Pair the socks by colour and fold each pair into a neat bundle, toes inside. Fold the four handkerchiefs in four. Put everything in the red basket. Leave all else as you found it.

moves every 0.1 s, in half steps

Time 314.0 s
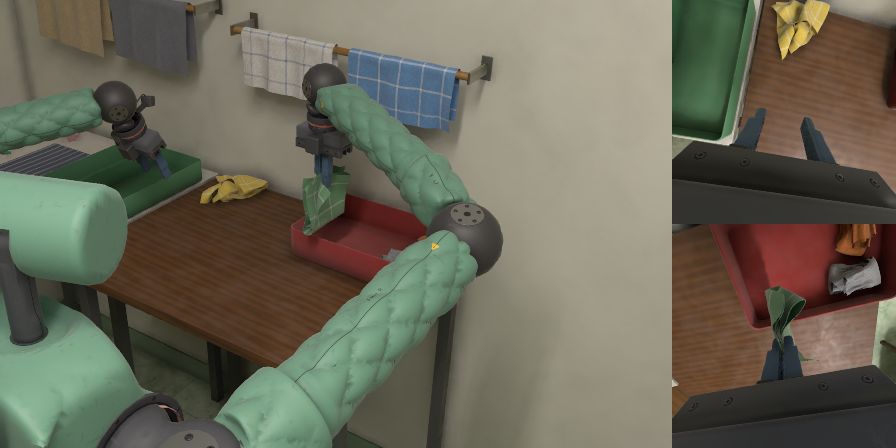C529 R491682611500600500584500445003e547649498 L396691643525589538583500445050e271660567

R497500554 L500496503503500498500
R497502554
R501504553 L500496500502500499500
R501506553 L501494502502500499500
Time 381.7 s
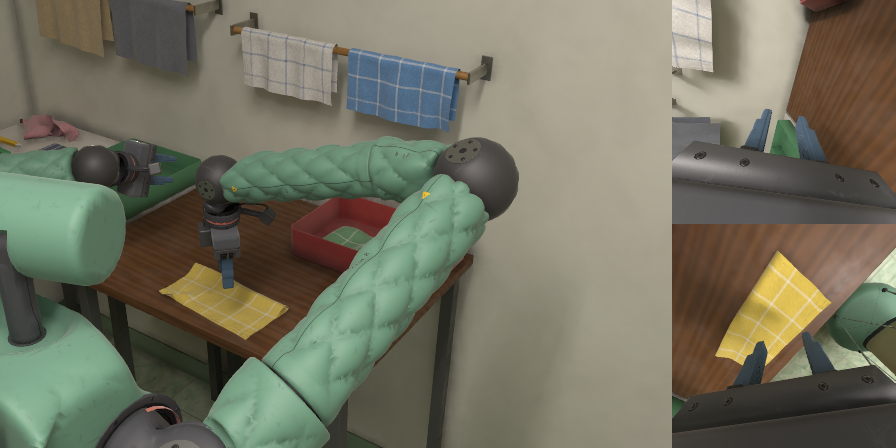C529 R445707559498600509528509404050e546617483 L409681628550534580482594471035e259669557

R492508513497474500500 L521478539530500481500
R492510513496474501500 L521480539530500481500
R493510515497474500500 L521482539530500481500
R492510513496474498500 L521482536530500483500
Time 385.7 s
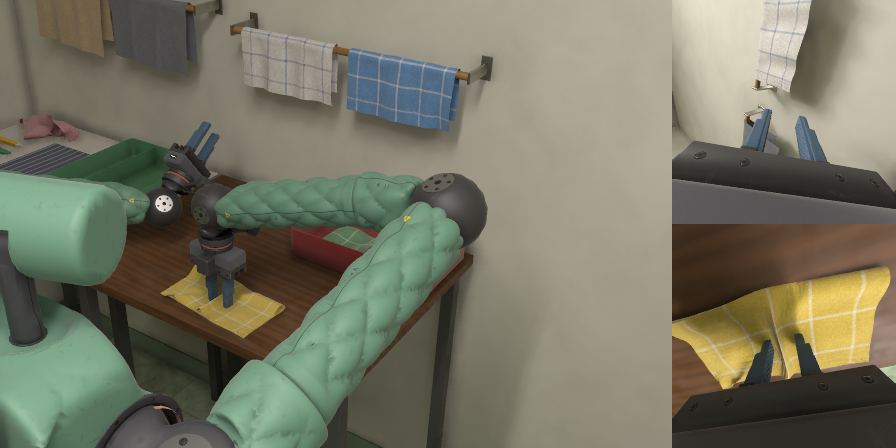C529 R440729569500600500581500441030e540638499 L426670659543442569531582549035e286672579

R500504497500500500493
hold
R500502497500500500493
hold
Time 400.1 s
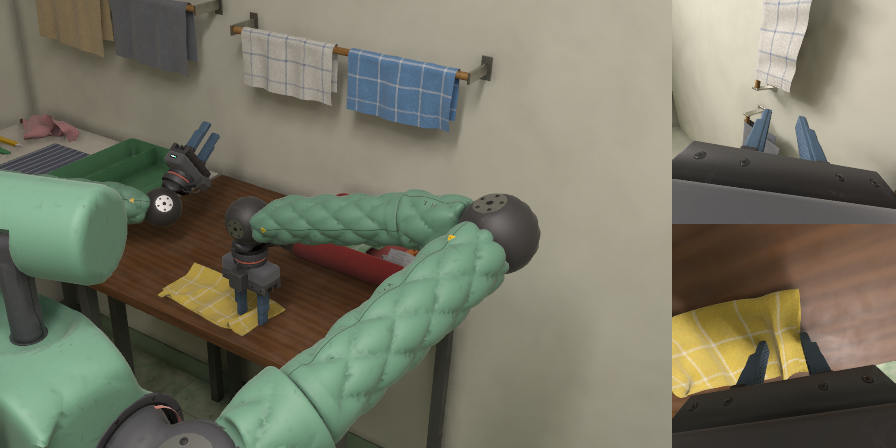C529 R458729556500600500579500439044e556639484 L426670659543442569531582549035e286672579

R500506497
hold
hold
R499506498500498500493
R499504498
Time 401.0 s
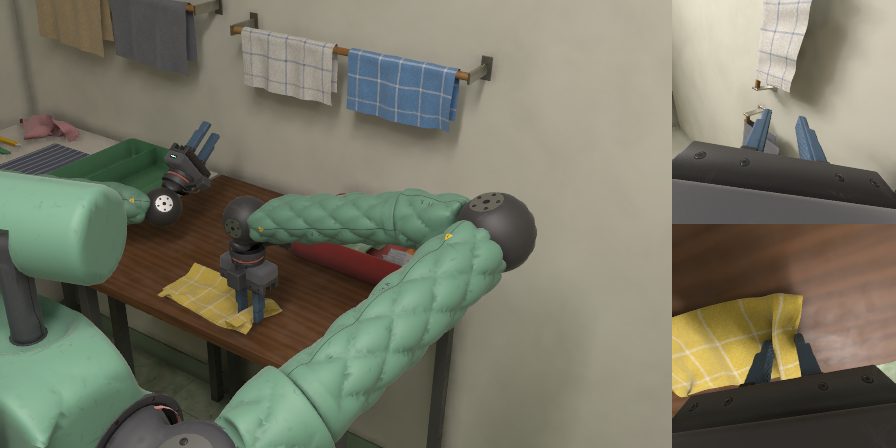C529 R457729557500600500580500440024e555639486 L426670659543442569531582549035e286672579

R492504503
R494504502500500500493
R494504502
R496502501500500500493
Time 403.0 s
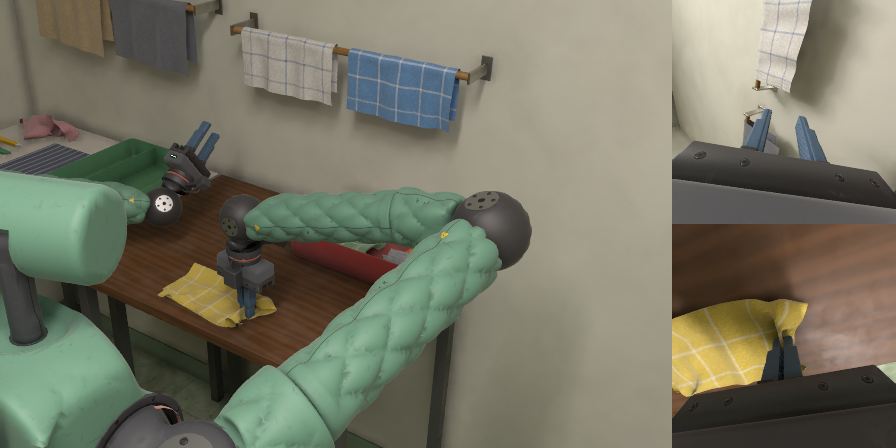C529 R455729558500600500580500440002e554639487 L426670659543442569531582549035e286672579

R497486500
R494474502
R492464503
R492460503
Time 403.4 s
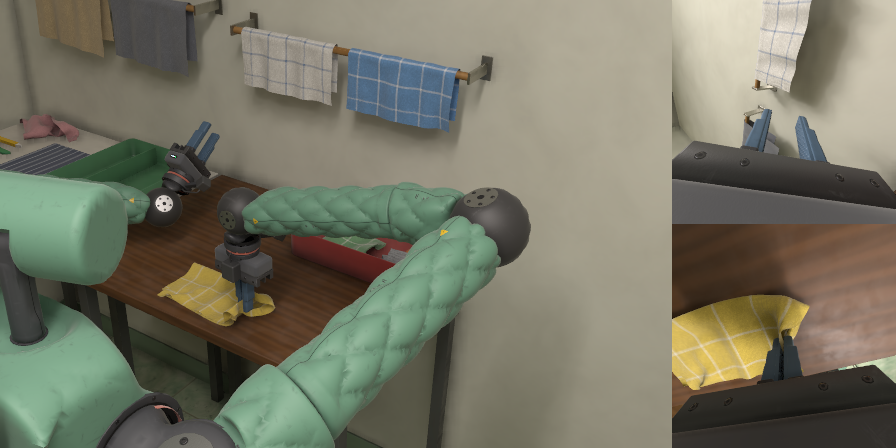C529 R454724559500600500580500440002e553637487 L426670659543442569531582549035e286672579

R494462502
R495466504
R497476502
R497486500
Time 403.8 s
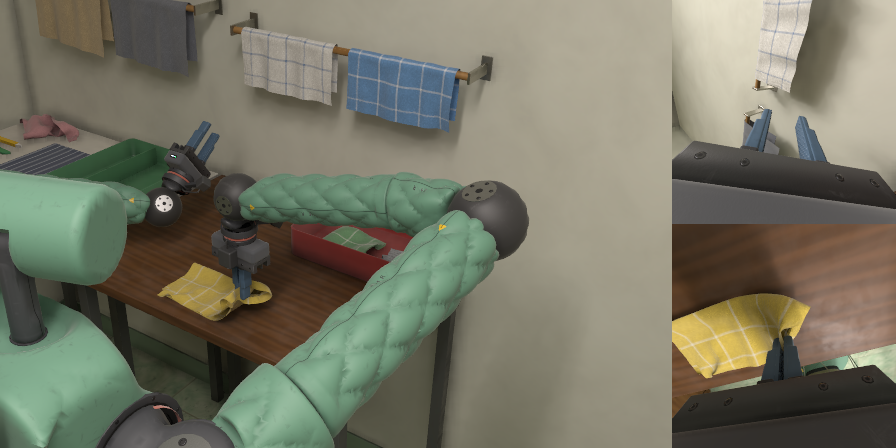C529 R453718560500600500580500440002e552635487 L426670659543442569531582549035e286672579

hold
hold
hold
R494484502
R487470507e482490513
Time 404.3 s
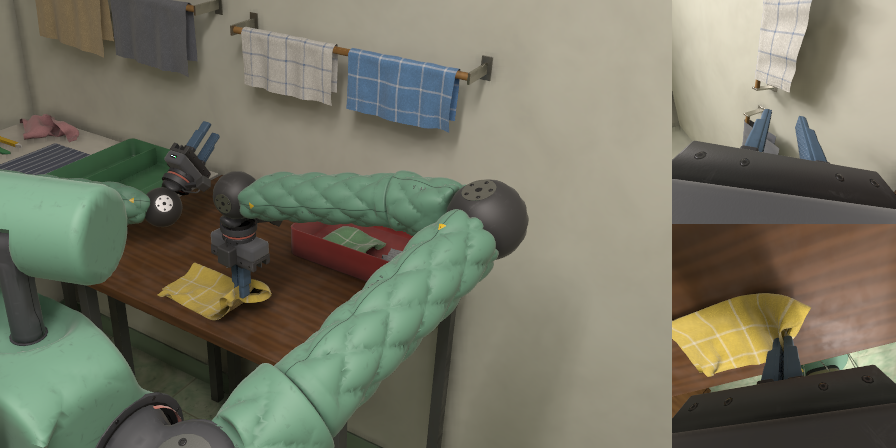C529 R452717560500600500580500440002e552634487 L426670659543442569531582549035e286672579

R479452512e476482515
R476440515e473480517
R475434516e473482517
R476432515e472478516
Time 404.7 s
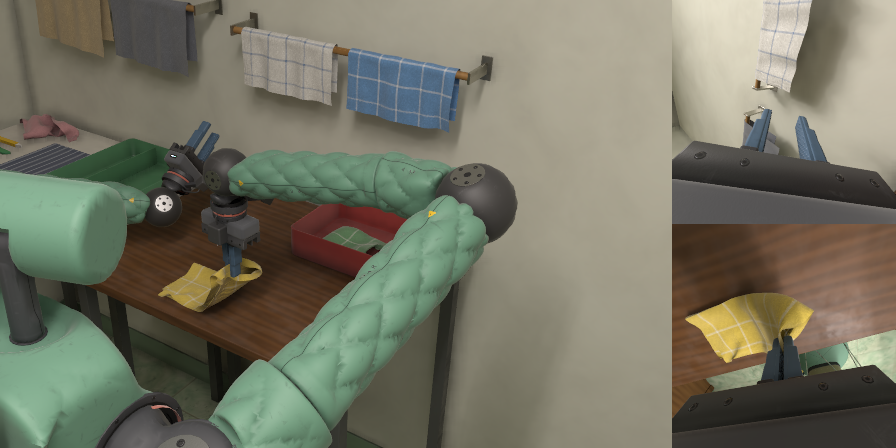C529 R447706564500600500580500440002e547628489 L426670659543442569531582549035e286672579

R481432514e474478512
R483428515
R486430515
R487428517
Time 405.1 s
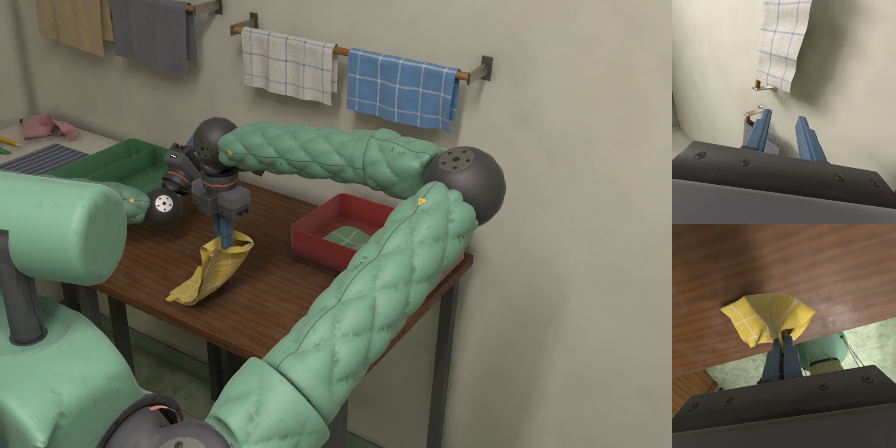C529 R444693567500600500580500440002e543622489 L426670659543442569531582549035e286672579

R493426517
R498432514e479480505
R509432516
R518438519
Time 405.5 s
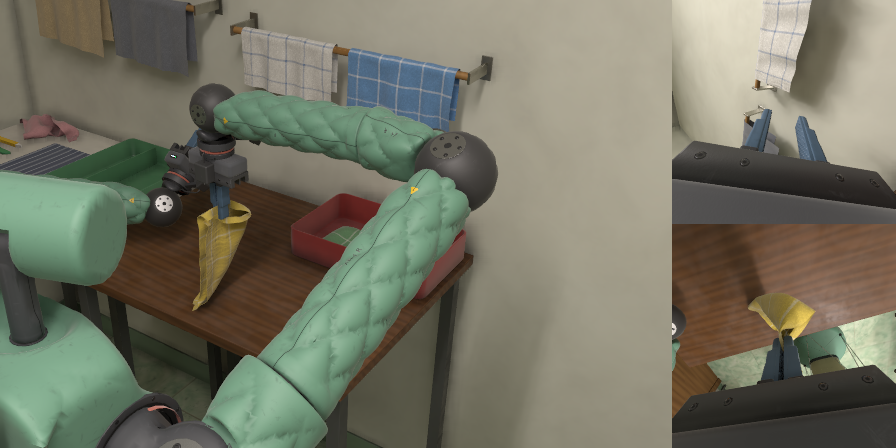C529 R443678571500600500580500440002e539616489 L426670659543442569531582549035e286672579

R533440525
R545444532
R553448536e498498501
R556454536e498500501
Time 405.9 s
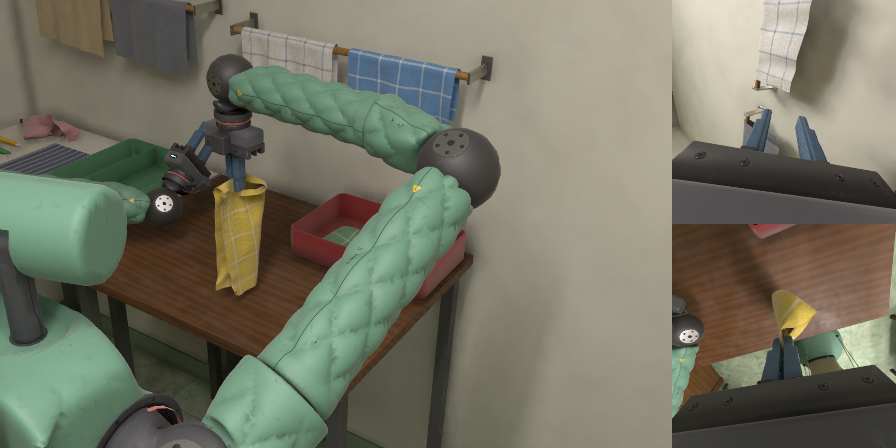C529 R451667578500600500580500440002e540615487 L426670659543442569531582549035e286672579

R557460535e499506506
R558470532500498500500e500512507
R563474533
R568478532502496499500
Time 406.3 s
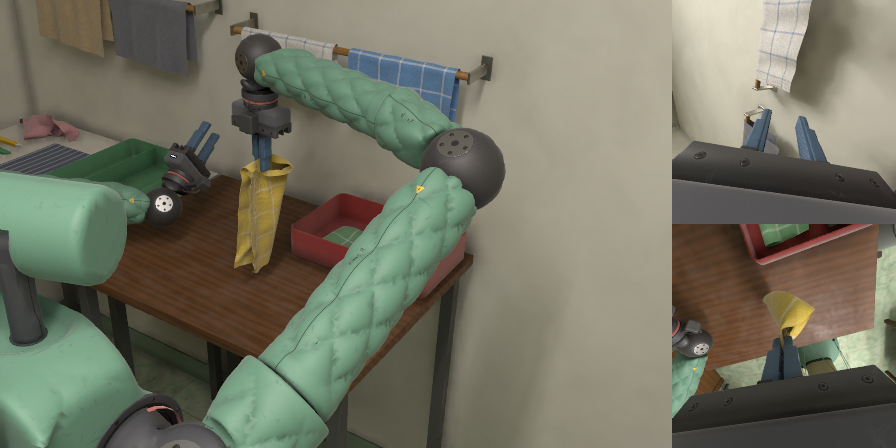C529 R464661586499600499580500440002e541615486 L426670659543442569531582549035e286672579

R568480532502496499500
R569482531
R568484532500496500500
R567488531e498514514
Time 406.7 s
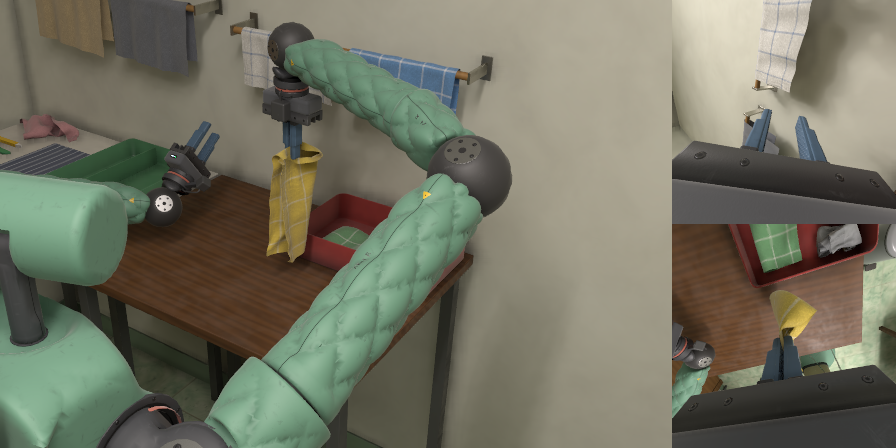C529 R478657593499600500582500443002e544617485 L426670659543442569531582549035e286672579

R565492532
R562496532502498499500
R557500531
R558498532
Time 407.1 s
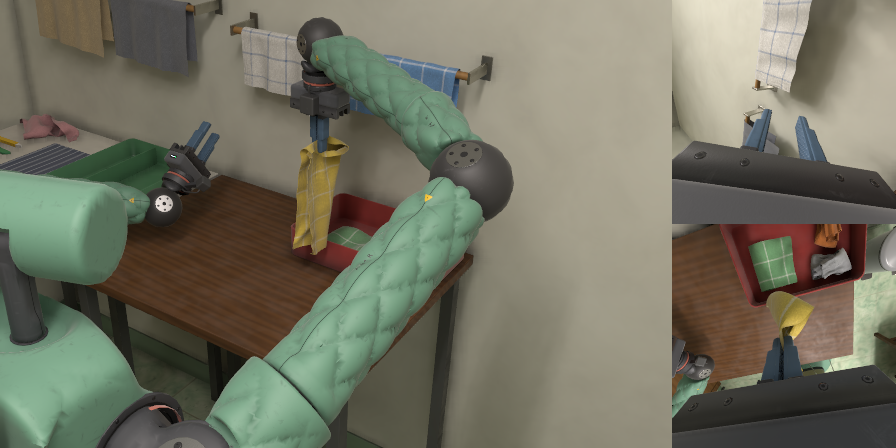C529 R489657599500600500583500444002e544619486 L426670659543442569531582549035e286672579

R558498532
R555500532
R548500529
R547500528e480516527
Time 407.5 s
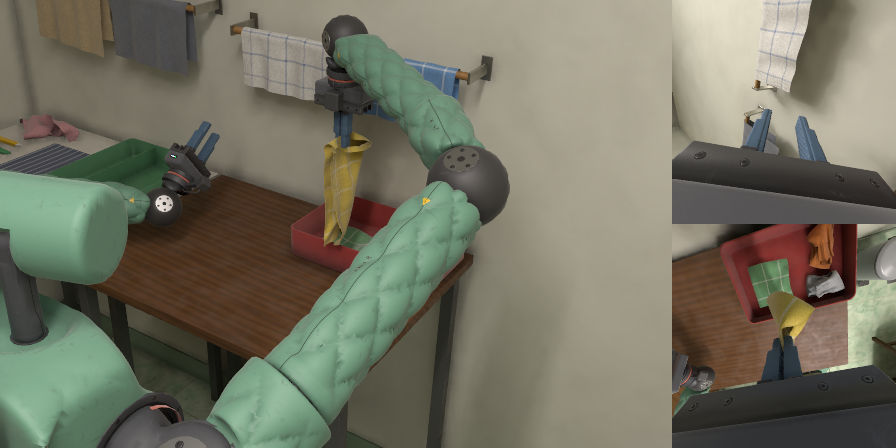C529 R502657607499600500583500444002e544622489 L426670659543442569531582549035e286672579

R541500522
R536502519
R531506515
R531512515
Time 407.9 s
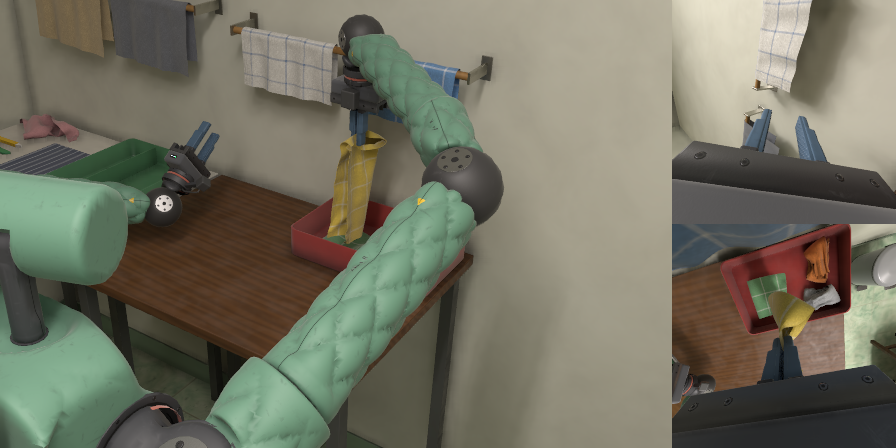C529 R509658612500600500583500444002e542624491 L426670659543442569531582549035e286672579

R525520514
R524526512
R519532509
R517532507
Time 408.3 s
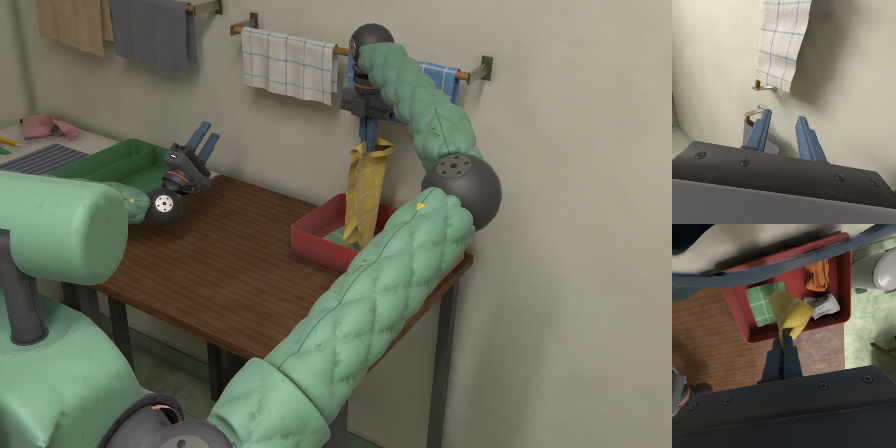C529 R514664616500600500583500444002e543627492 L426670659543442569531582549035e286672579

R512528503
R507520500
R503510498
hold
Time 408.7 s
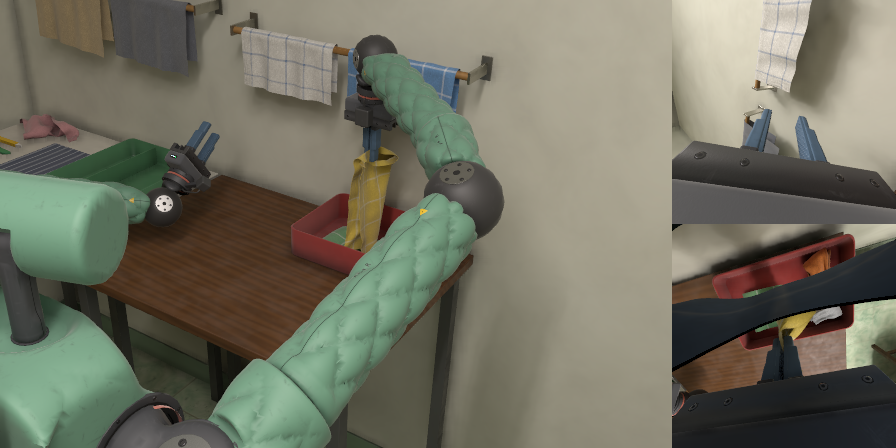C529 R516669617500600500583500444002e544630493 L426670659543442569531582549035e286672579

hold
hold
hold
hold
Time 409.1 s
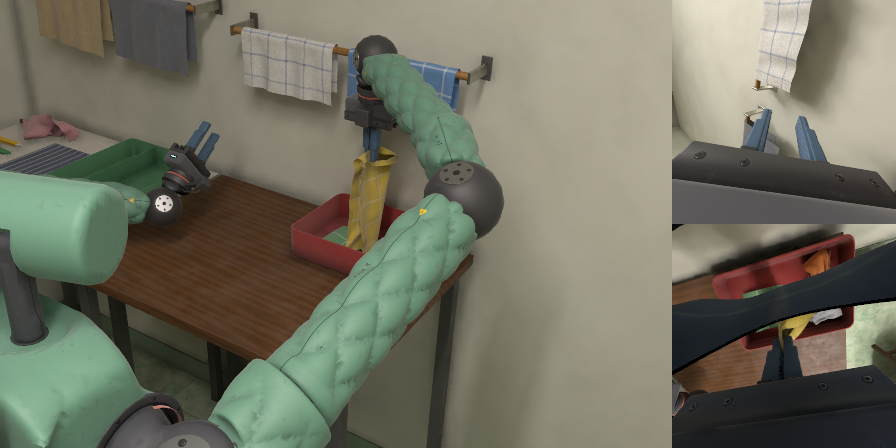C529 R516669617500600500583500444002e544630493 L426670659543442569531582549035e286672579

hold
hold
hold
R510498493
R522498489
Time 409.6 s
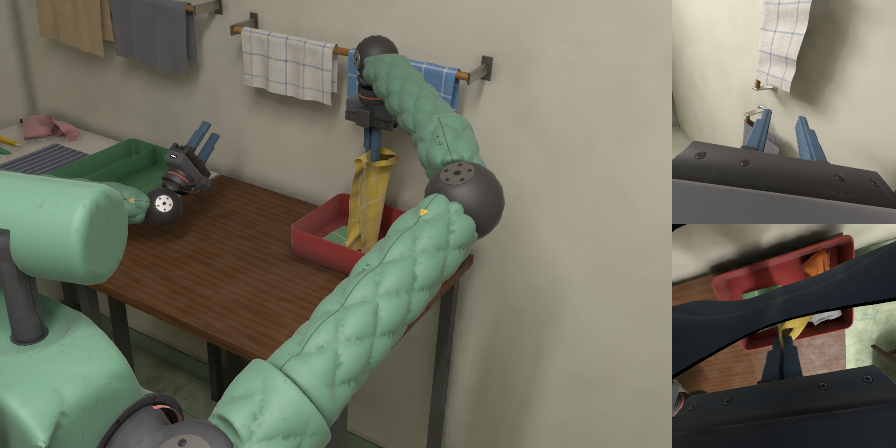C529 R516669616500600500583500444002e544630493 L426670659543442569531582549035e286672579

R534498483
R539498482
R534498483
R528500487
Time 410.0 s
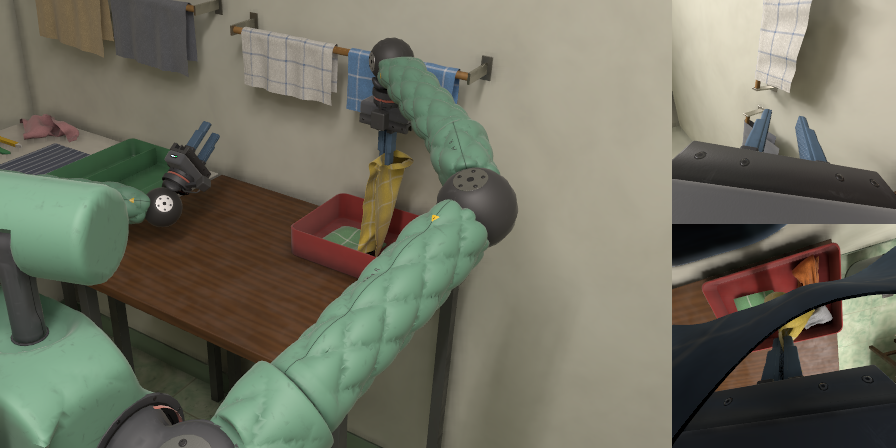C529 R524670613500600500583500444002e548631489 L426670659543442569531582549035e286672579

R519504492e494508509
R511508495
R505512496
R502512496
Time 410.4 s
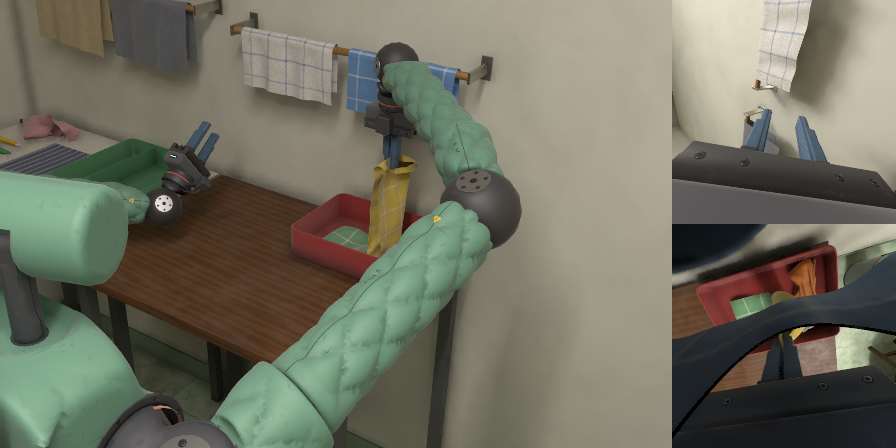C529 R526672613500600500583500444002e549631488 L426670659543442569531582549035e286672579

R497510500499500498500
R491506504498500497500
R480504510496500495500
R473502514
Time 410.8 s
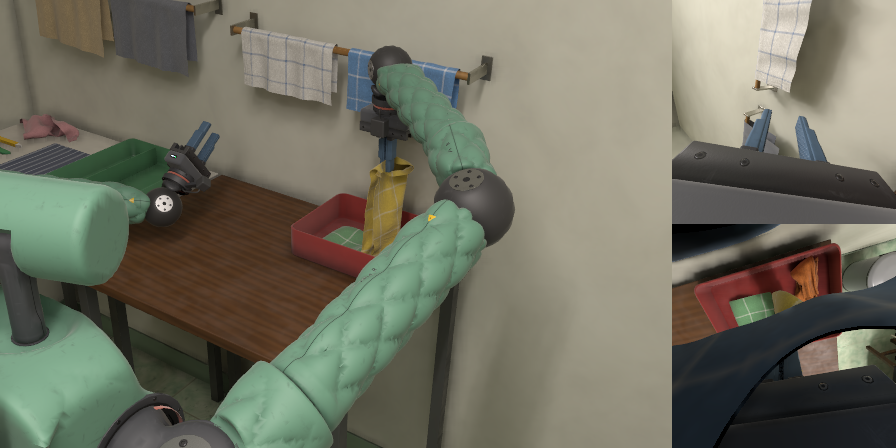C529 R524674614502600498583498444002e547631490 L426670659543442569531582549035e286672579

R472500516499500496500
R470500517499500496500
R472502516496500495500
R473504514496500495500
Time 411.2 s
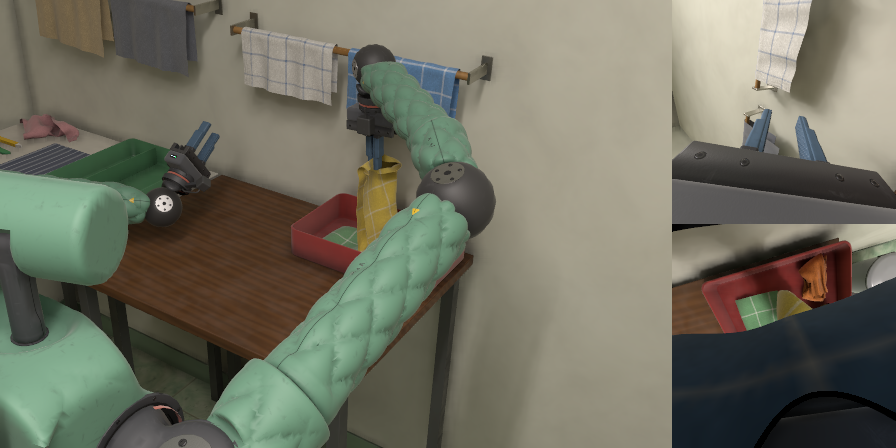C529 R518675619505600496583493444002e541631496 L426670659543442569531582549035e286672579

R477506512
R478508511498500497500
R480510510498500497500
R477512509496500495500
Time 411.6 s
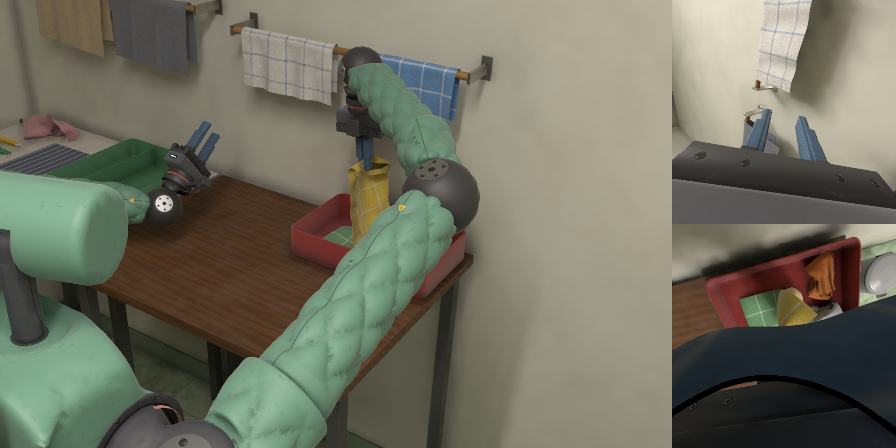C529 R513677622508600494582490444002e536632500 L426670659543442569531582549035e286672579

R479512508498500494500
R479514508498500494500
R481516508498500497500
R480518510498500497500
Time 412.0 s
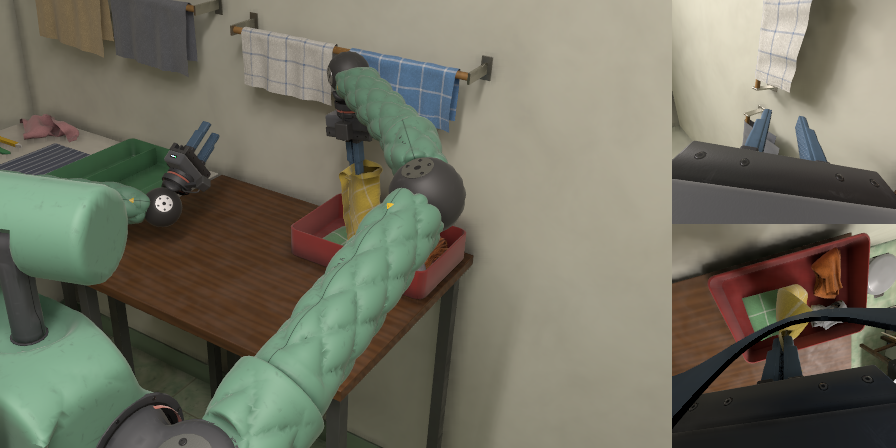C529 R508681624511599492582487444002e532633504 L426670659543442569531582549035e286672579

R478518511
R478518511499500498500
R477520512499500498500
R478522511
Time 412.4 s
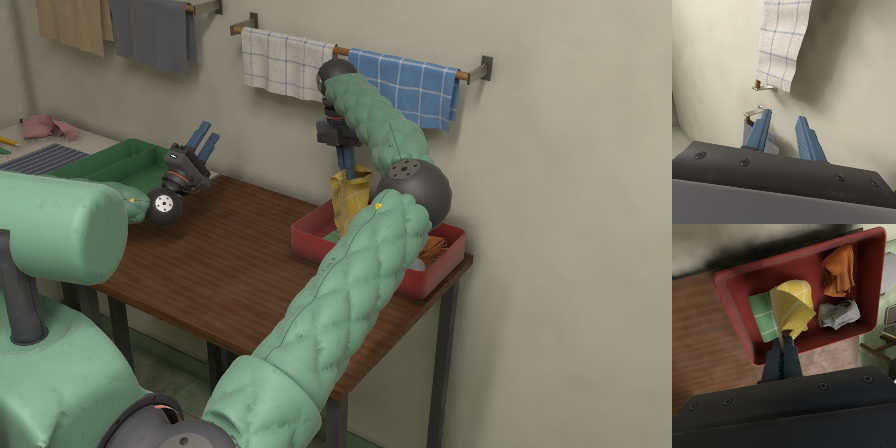C529 R504685627512599491582485445002e527636508 L426670659543442569531582549035e286672579

R478524511499500498500
R477524509499500498500
R477524509500500497500
R480522510500500497500
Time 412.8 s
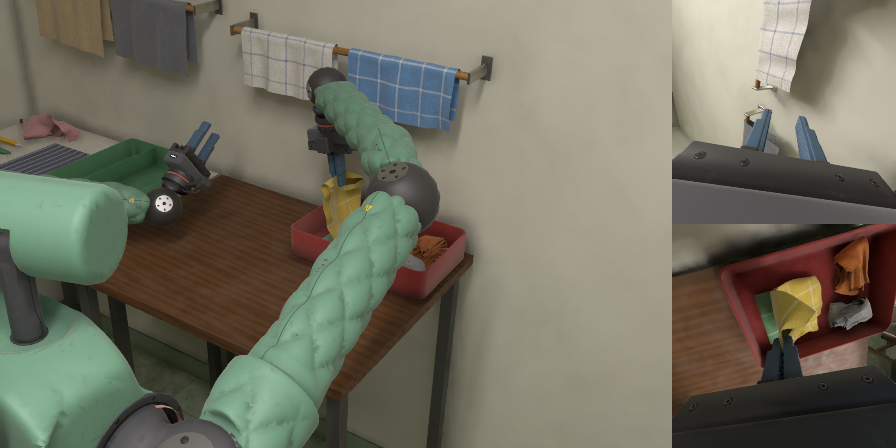C529 R499692630514599491581483444002e523639511 L426670659543442569531582549035e286672579

R478524511
R478524511
R480524510
R480524510
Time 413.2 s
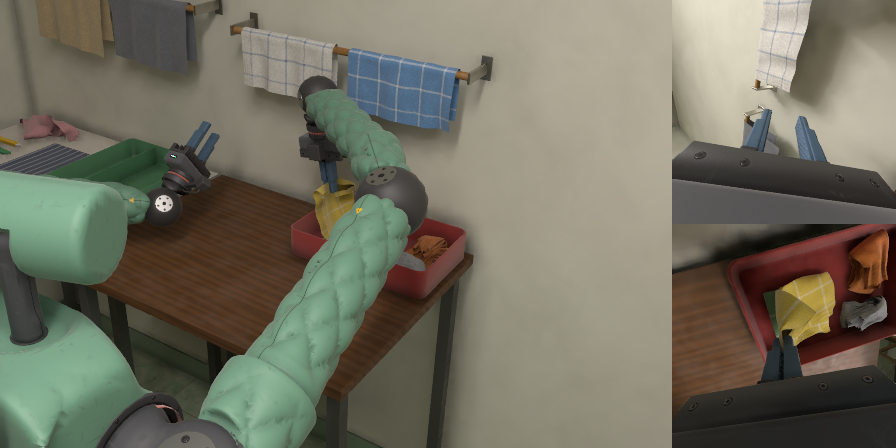C529 R495696633514598490581483445002e519642514 L426670659543442569531582549035e286672579

R479524508
R480522510
R483518507
R488514504e465522523
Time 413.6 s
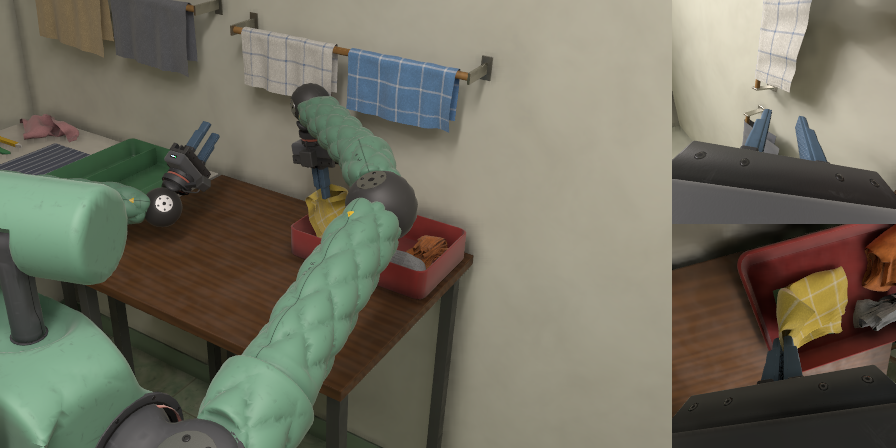C529 R491702636514598490581483445002e516645517 L426670659543442569531582549035e286672579

R494506499
hold
hold
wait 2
R505500494502500503500
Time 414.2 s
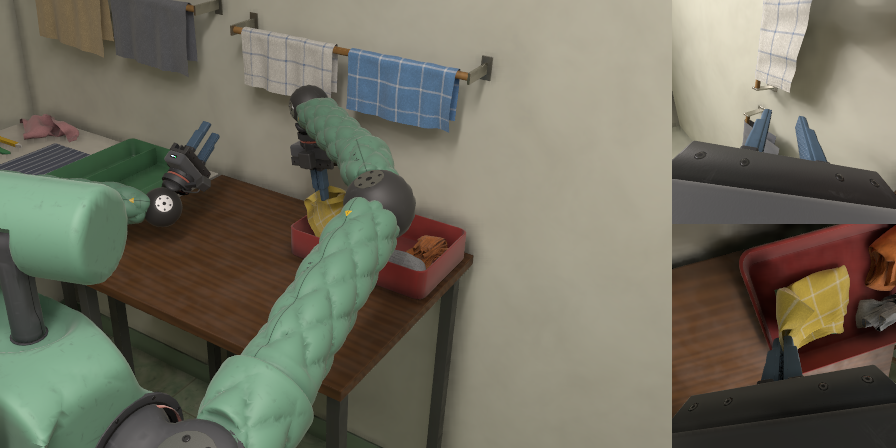C529 R490703636514598490581483445002e515645517 L426670659543442569531582549035e286672579

R513502491505500506500
R524506485507500513500
R528508484509500516500
R532512482511500515500
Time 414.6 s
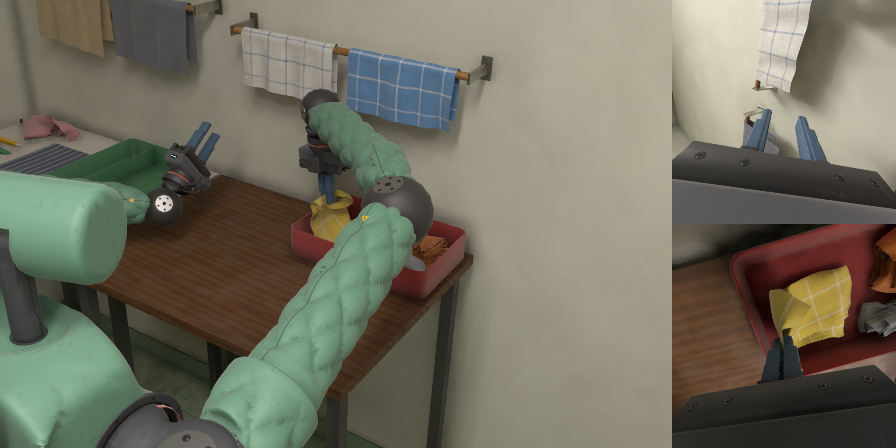C529 R494704634507600495582491444002e524646513 L426670659543442569531582549035e286672579

R530512483511500515500
R528510484511500515500
R527512486511500515500
R527514486509500516500
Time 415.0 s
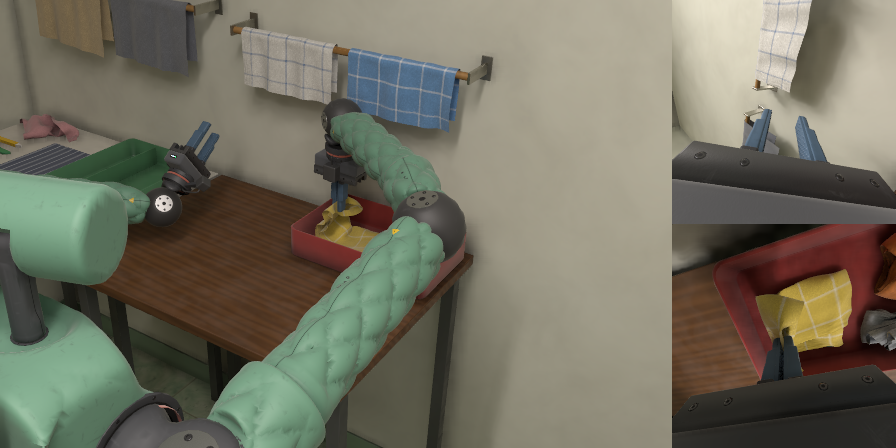C529 R500708631497600502583504444002e535650507 L426670659543442569531582549035e286672579

R528516487509500516500
R528514487509500513500
R525516487508500511500
R525516490508500511500
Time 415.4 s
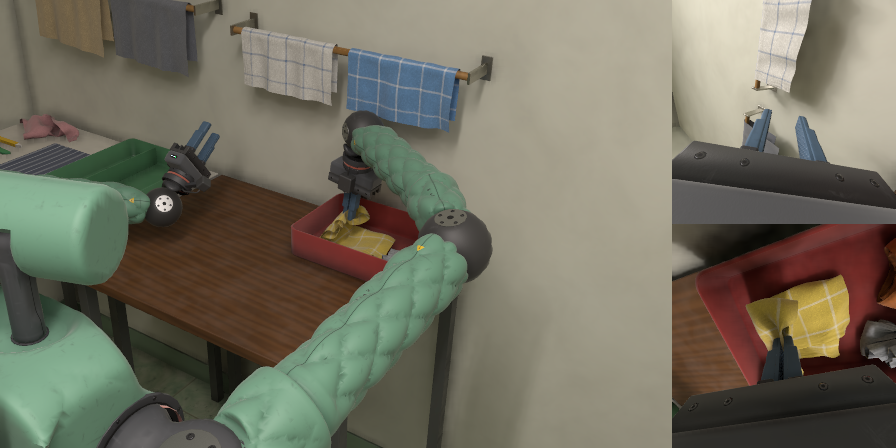C529 R506711629487599508582515444002e545655501 L426670659543442569531582549035e286672579

R523516491509500513500
R520516490508500511500
R517516490507500510500
R514514492506500508500
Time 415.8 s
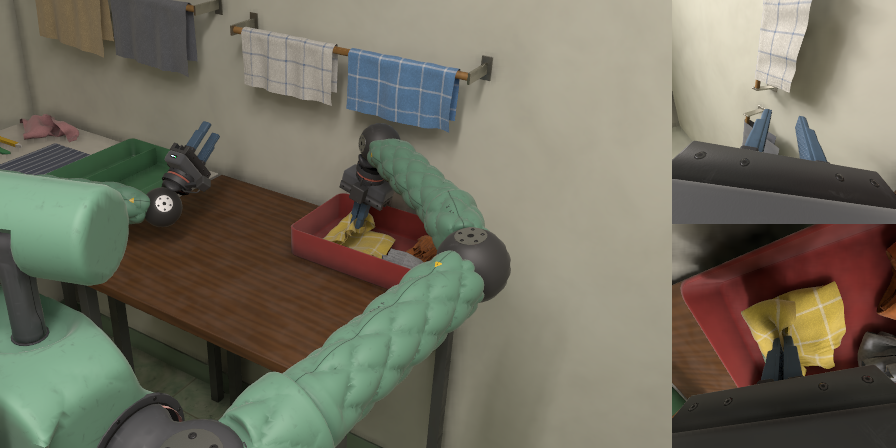C529 R510716628480597514580525446002e551660496 L426670659543442569531582549035e286672579

R516514491505500506500
R513516491505500506500
R511516492505500506500
R513516493505500506500
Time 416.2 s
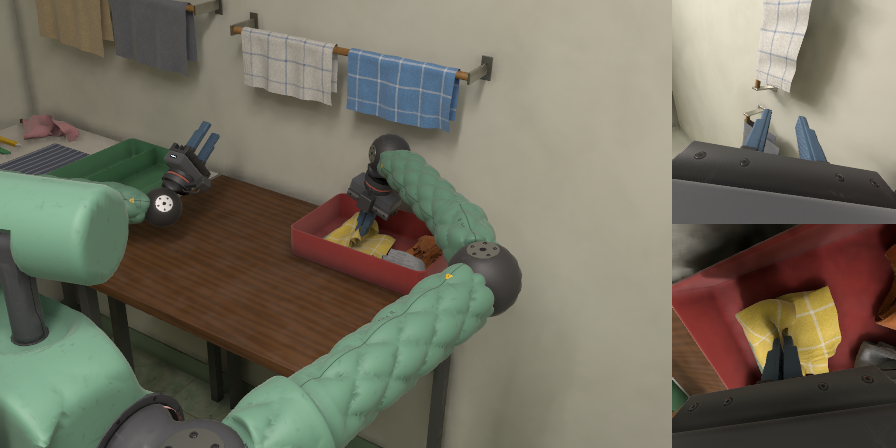C529 R513719627475595517579530446002e555664493 L426670659543442569531582549035e286672579

R510514493504500505500e500520503
R506512495504500505500
R504506495
R502504496
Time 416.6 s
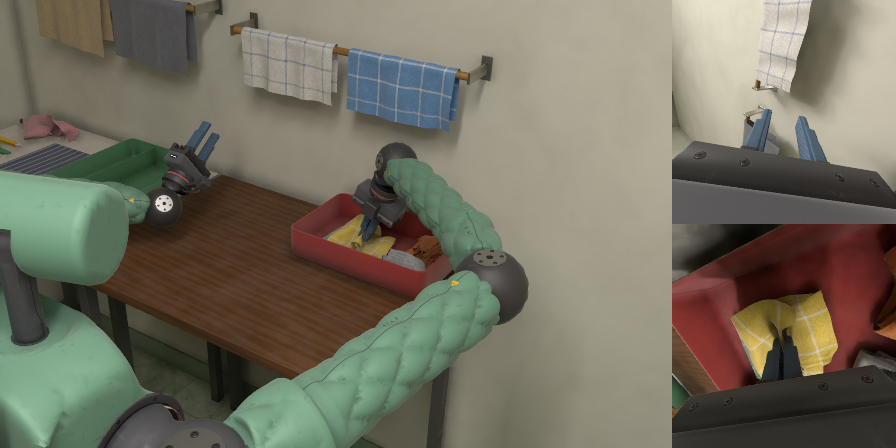C529 R514723626472594519578534447002e557666491 L426670659543442569531582549035e286672579

R500498497501500502500
hold
hold
hold
R500498497
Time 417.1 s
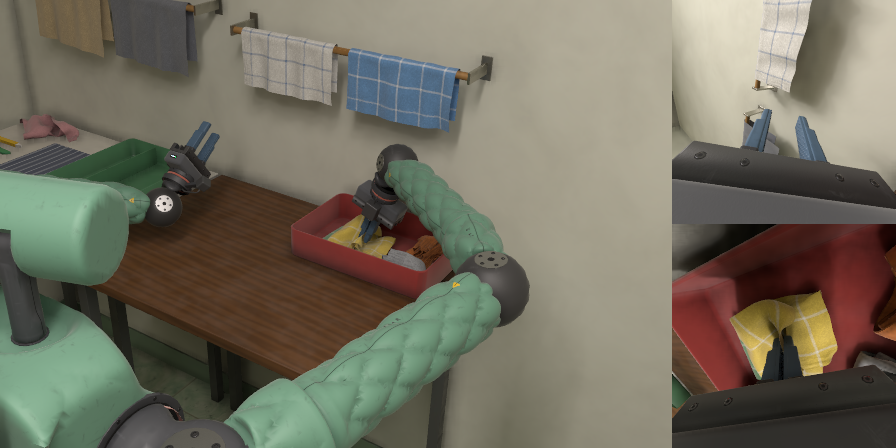C529 R514723626471594519578534447002e558666491 L426670659543442569531582549035e286672579

R500500497
R500504497
R500506497
R500506497
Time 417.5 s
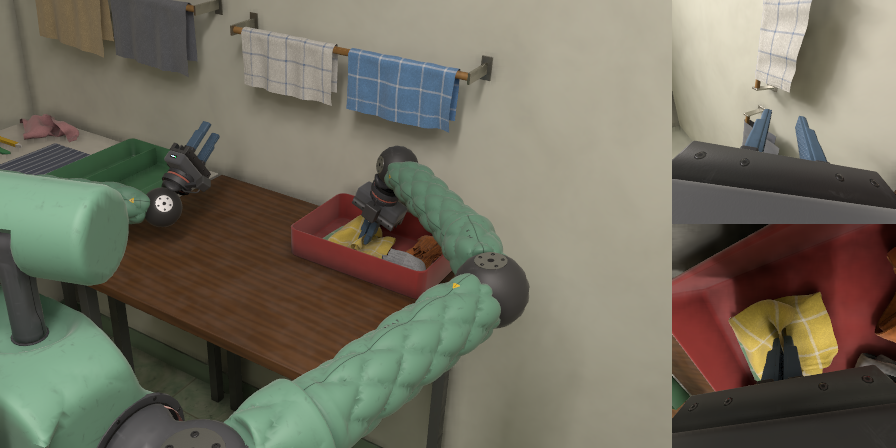C529 R514724626471594519578534447002e558667491 L426670659543442569531582549035e286672579

R502504496
R502504496
R500506497
R500506497
